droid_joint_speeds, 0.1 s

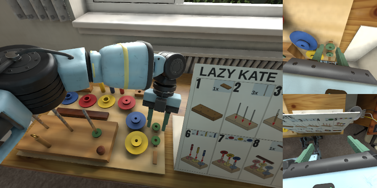R joints 49 115 28 110 -48 115 -147, 320 -418 342, 0 0 -100, 0 -100 0, 110. L joints 132 -6 -103 68 120 -95 53, 450 -67 31, -40 14 -91, -33 -94 0, 40. Torso joints 247. Base. Head -3 46. Camera 242 -4 408, 69 -3 -72, -5 -100 0

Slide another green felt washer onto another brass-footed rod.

[0.00, 0.00, 0.00, 0.00, 0.00, 0.00, 0.00, 0.00, 0.00, 0.00, 0.00, 0.00, 0.00, 0.00, 0.00, 0.77, 0.000, 0.000, 0.000, 0.00, 0.00, 0.00]
